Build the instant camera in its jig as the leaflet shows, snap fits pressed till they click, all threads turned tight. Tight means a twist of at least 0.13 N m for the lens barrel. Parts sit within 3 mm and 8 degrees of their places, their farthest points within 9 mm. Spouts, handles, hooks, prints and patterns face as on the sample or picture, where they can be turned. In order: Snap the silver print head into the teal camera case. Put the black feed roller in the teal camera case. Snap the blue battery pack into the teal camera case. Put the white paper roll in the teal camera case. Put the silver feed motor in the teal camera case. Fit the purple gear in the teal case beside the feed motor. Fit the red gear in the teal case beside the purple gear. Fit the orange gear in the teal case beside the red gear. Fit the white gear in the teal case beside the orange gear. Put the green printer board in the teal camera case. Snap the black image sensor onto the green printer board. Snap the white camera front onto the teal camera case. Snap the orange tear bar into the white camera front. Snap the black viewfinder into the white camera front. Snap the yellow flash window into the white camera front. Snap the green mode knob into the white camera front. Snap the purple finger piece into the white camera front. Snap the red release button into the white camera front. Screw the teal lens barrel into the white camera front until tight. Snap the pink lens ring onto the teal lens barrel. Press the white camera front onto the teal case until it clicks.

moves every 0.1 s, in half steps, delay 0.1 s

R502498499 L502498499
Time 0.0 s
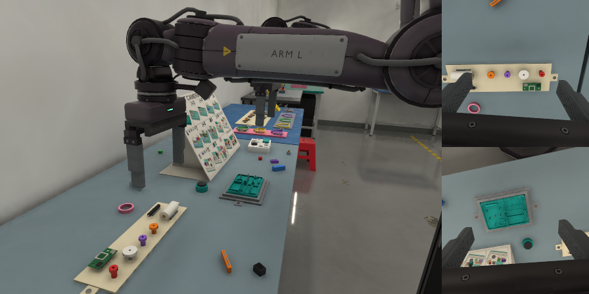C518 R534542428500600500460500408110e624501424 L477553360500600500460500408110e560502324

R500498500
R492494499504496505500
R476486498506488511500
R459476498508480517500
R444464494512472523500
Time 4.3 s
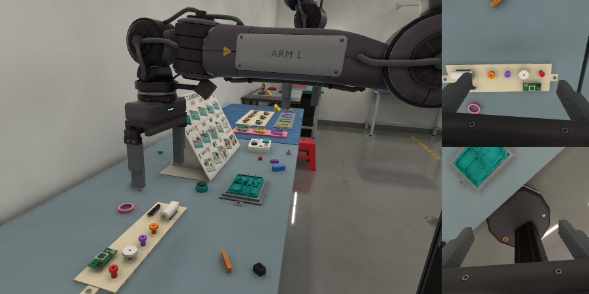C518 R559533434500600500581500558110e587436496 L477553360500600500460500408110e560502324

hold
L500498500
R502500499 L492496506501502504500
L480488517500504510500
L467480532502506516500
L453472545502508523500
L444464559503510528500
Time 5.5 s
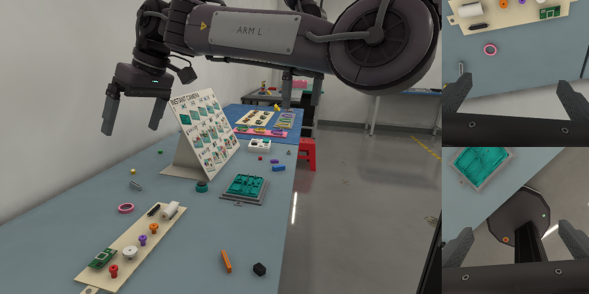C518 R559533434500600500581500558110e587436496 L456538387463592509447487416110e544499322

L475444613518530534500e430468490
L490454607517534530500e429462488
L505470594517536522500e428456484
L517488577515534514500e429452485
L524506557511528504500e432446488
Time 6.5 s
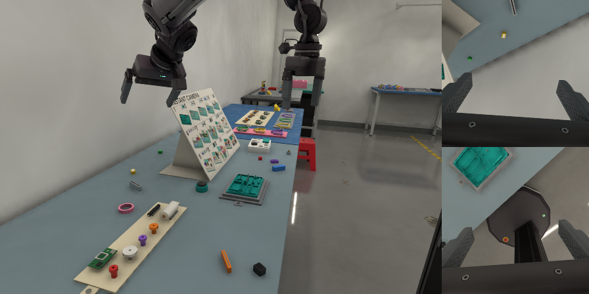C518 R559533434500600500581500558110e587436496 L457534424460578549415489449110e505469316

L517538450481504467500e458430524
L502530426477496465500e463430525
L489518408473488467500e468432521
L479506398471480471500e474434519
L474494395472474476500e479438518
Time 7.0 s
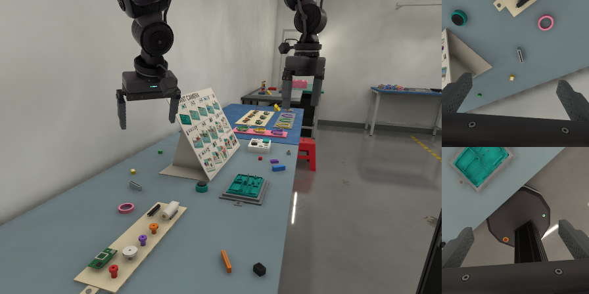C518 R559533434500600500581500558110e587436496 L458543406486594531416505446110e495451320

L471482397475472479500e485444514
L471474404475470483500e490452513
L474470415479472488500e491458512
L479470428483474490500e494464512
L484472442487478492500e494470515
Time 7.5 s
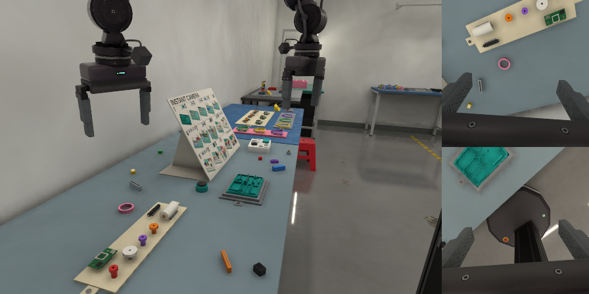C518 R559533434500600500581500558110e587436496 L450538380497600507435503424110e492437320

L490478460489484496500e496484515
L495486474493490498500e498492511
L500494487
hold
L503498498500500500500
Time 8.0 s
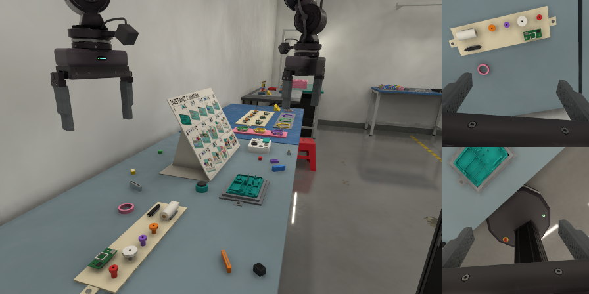C518 R559533434500600500581500558110e587436496 L447534372500600500443500418110e492434320

hold
L503498500
hold
B501499499
B506493495
B515483488
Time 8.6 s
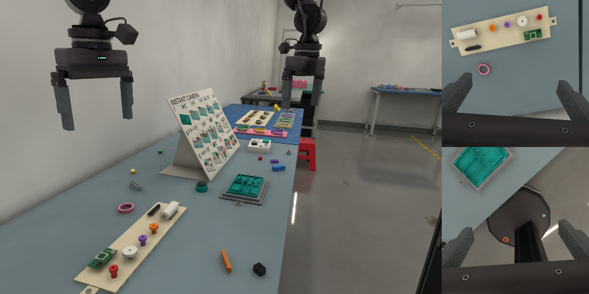C518 R559533434500600500582500558110e587436496 L447533373500600500443500418110e492434321

B524471481
L501500514497500500500 B531462475
L501500514 B536457471
B537456470
B534459472
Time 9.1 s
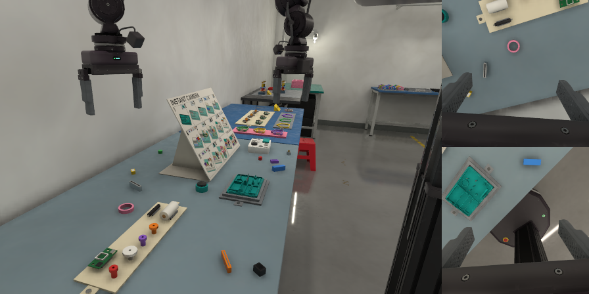C518 R558534463500600500586500550110e592435517 L442534411500600500436500423110e483434352

B528466477
B521475482
B512485489
hold
hold
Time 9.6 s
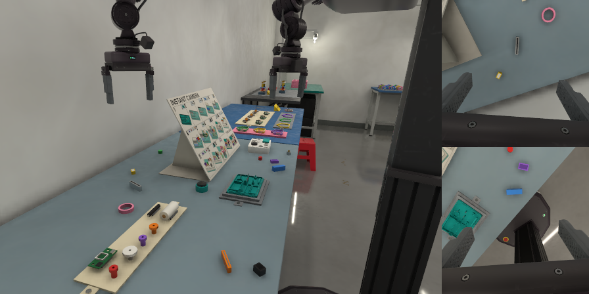C518 R560533484500600499590500544110e598436539 L440533441500600499431500428110e476434380

hold
hold
hold
hold
hold
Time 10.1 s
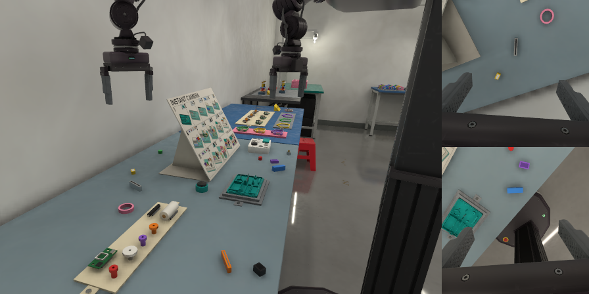C518 R560533482500600500590500544110e598436539 L440534439500600500431500427110e476434381

hold
hold
hold
R501500499 L503500497
R500508500e497510500 L503508500e502512510
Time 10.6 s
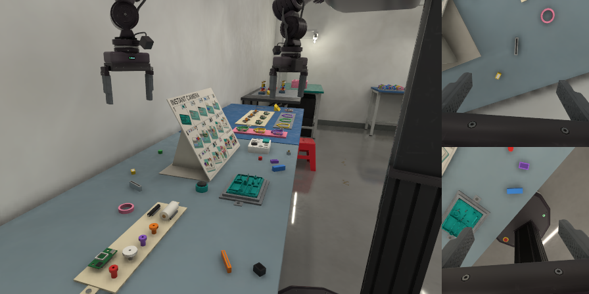C518 R560533483500600500590500545110e598436539 L440533439500600500431500427110e476434381

R501522499e497522500 L503520500e502524510
R501532499e499532499 L501532499e502536510
R501540499e499538499 L501540499e503542511
R501542499e497538500 L503542497e502544510
R501542499e497540500 L503540497e502544510
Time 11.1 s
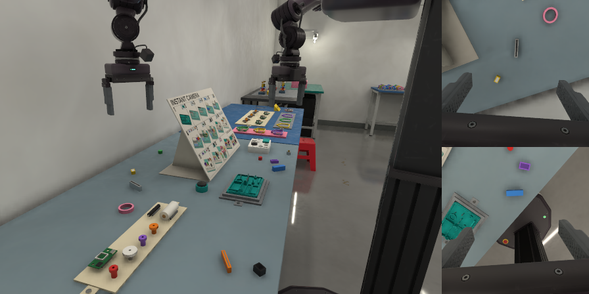C518 R560542483500600500590500544110e598442539 L440542439500600500431500427110e476441382

R501538499e500540500 L503538497e502542510
R501534499e500536500 L504534499e502538510
R503532500e497532500 L504532499e502536510
R503534497e497534500 L504532499e501538507
R503534497e497536500 L501532499e501538507
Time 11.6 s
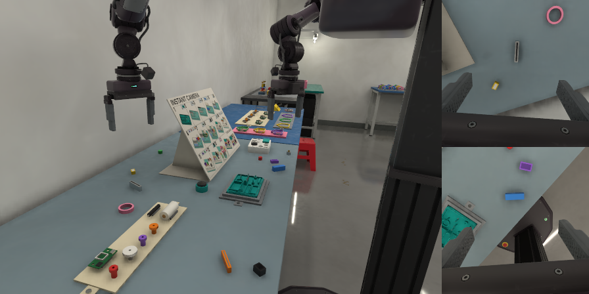C518 R560553483500600500590500544110e598455539 L440554439500600500431500427110e476453382

R501536499e500538500 L501536499e500540508
R501540499e500542500 L501540499e502544510
R501538499e500538500 L503536497e501542507
R501532499e497532500 L503532497e501536507
R501532499e497534500 L503532497e501536507
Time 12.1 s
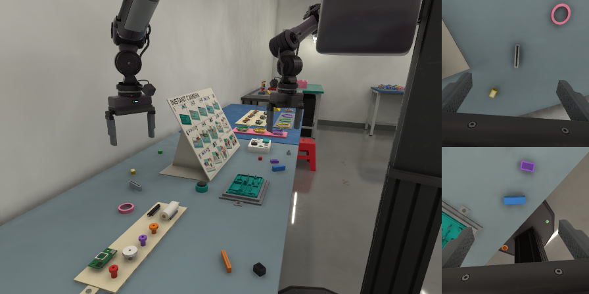C518 R560564483500600500590500544110e598465539 L440564439500600500431500427110e476463382

R501534499e500538500 L501534499e501540507
R501538499e500538500 L501536499e502542510
R501534499e499534499 L504534499e502536510
R501528499e497528500 L504528499e501532507
R501522499e499526501 L501520499e500528506
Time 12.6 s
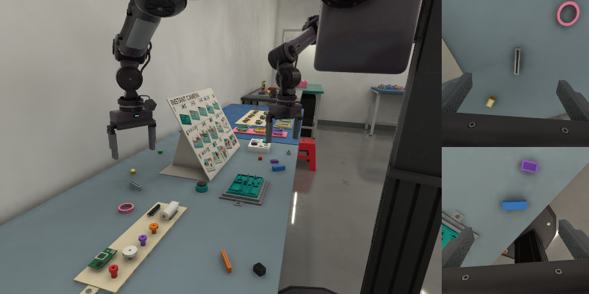C518 R560572483500600500590500545110e598473539 L440573439500600500431500427110e476471382

R501512499e501520501 L501510499e499520504
Re499506501
hold
hold
hold
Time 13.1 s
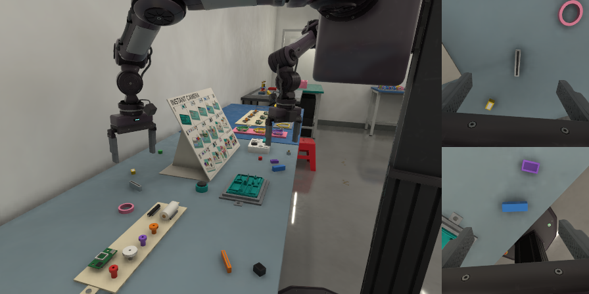C518 R560575483500600500590500544110e598477539 L440575439500600500431500427110e476475381

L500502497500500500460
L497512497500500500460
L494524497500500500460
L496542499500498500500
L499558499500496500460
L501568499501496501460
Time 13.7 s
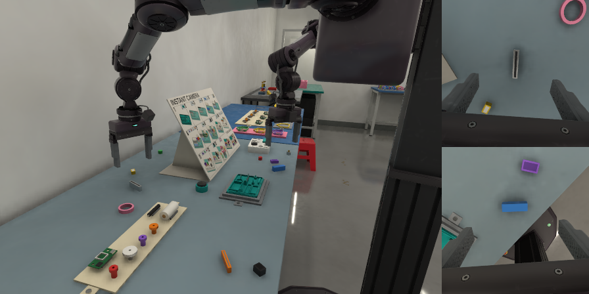C518 R560575483500600500590500544110e598477539 L439581439501600500432500427086e477479384

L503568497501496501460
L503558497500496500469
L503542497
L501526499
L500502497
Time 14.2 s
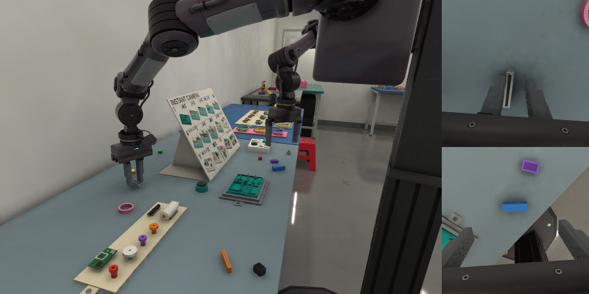C518 R560575483500600500590500544110e598477539 L439596439501600500434501425026e480488390

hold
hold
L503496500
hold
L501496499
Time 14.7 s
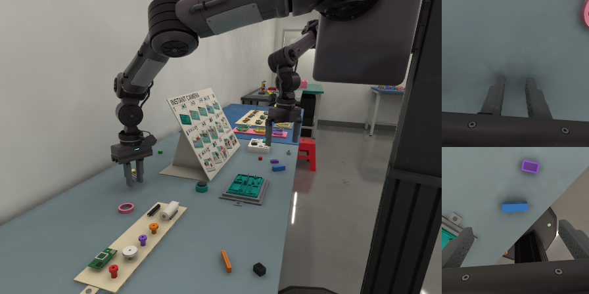C518 R560575483500600500590500544110e598477539 L439597439501600500434500425026e480489390

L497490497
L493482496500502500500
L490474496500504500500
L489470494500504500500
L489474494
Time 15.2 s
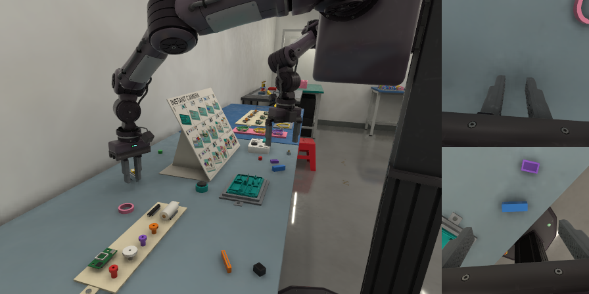C518 R560575483500600500590500544110e598477539 L437592439501600500433500426026e480486390

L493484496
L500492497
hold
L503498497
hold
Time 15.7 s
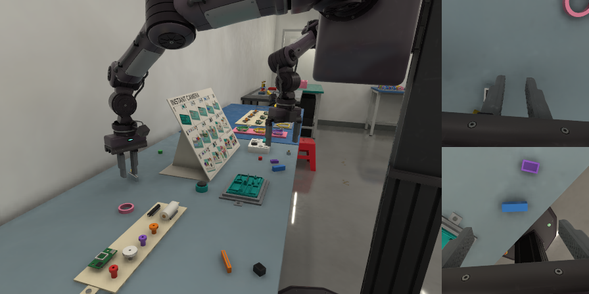C518 R560575483500600500590500544110e598477539 L435589439501600500432500426026e479485390

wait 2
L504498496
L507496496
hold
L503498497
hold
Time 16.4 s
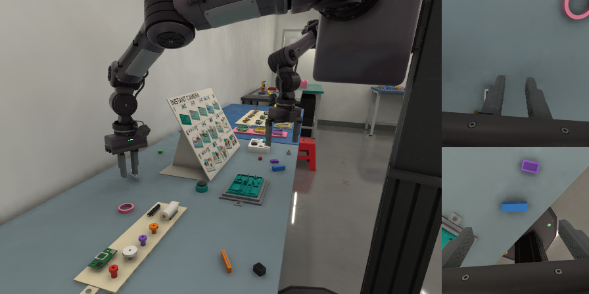C518 R560575483500600500590500544110e598477539 L435589438501600500432500426026e479485389

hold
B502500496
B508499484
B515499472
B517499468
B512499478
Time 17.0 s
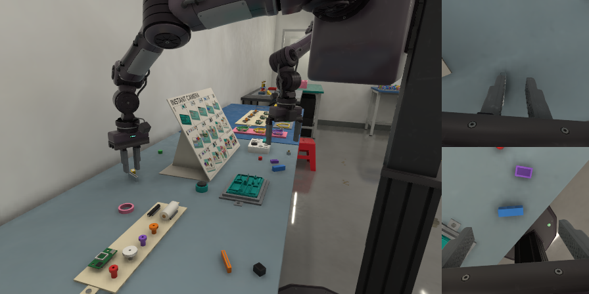C518 R561575488500600500592500538110e603477542 L434589453501600500427501431026e474485401

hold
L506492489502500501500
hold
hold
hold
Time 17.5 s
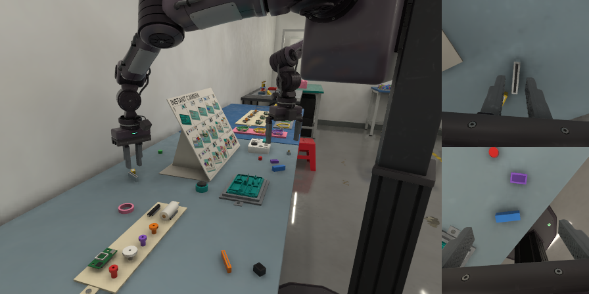C518 R562574489500600500593500537110e604477542 L434589455500600500426500432026e472484401

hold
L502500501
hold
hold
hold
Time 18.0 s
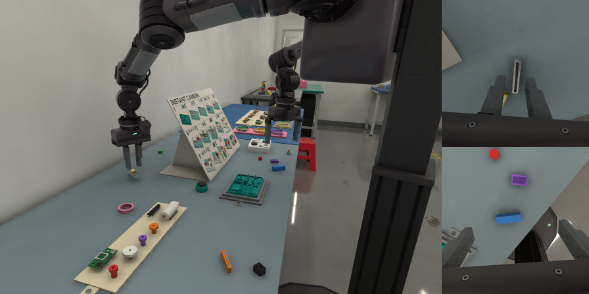C518 R561575489500600500593500537110e604477542 L434589455501600500426500432026e473485402

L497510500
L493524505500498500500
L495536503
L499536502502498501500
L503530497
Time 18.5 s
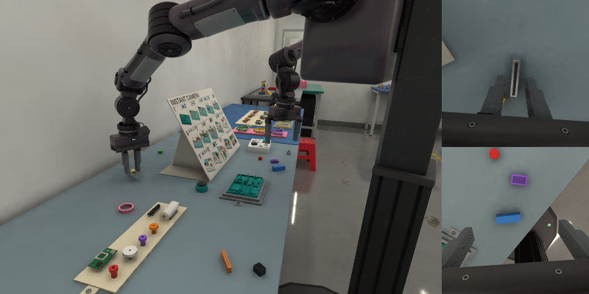C518 R561575489500600500593500537110e604477542 L432596456501600500427501432026e476489407

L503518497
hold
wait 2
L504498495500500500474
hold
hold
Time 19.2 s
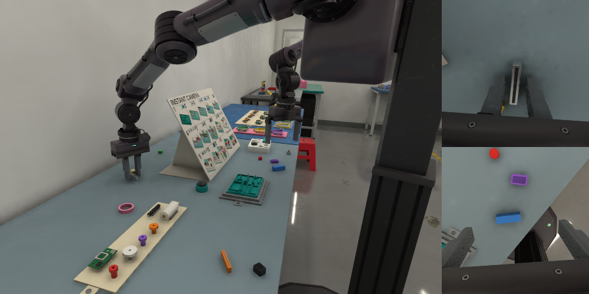C518 R561575489500600500593500537110e604477542 L432599456500600500427501431026e478493410

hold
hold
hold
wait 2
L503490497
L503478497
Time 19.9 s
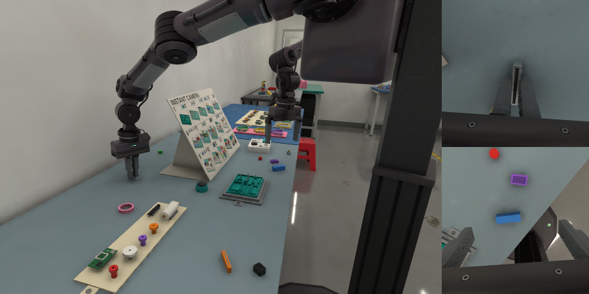C518 R561575489500600500593500537110e604477542 L432599456500600500427501431008e478492410

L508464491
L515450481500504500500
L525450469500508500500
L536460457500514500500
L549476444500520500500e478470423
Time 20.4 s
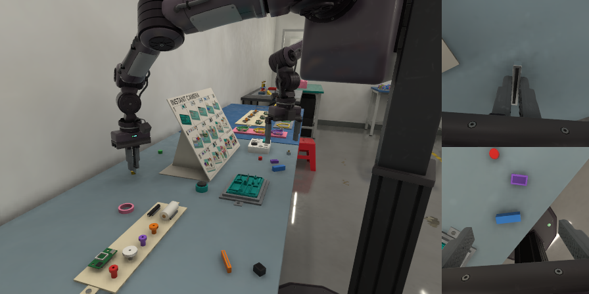C518 R561575489500600500593500537110e604477542 L435590453500600500425500433008e472485398

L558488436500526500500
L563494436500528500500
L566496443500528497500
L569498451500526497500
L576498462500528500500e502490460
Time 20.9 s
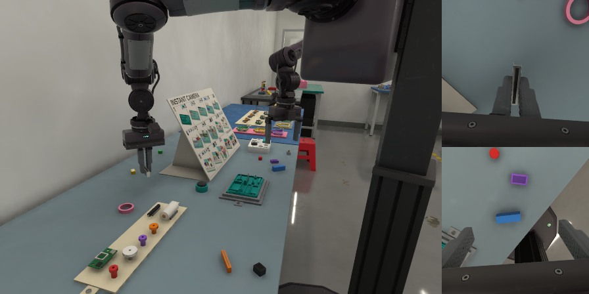C518 R561575489500600500593500537110e604477542 L452586436500600500411500455008e468479372

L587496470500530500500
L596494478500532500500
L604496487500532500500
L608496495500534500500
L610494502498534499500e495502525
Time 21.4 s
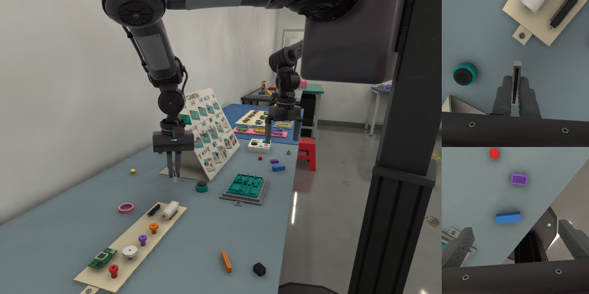C518 R561575489500600500593500537110e604477542 L477585430500600501401500483008e469478366

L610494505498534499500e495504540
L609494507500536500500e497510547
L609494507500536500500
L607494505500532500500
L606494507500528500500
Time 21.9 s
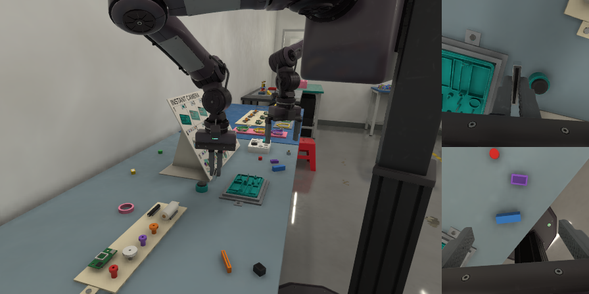C518 R561575489500600500593500537110e604477542 L507584431500600500401500517008e468481380

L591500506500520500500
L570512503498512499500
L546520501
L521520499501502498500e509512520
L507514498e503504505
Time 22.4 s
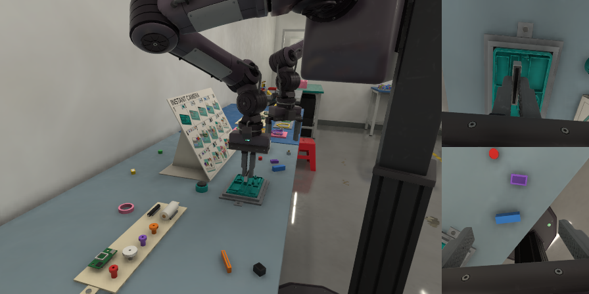C518 R561575489500600500593500537110e604477542 L525586433500600500405500530008e471488392

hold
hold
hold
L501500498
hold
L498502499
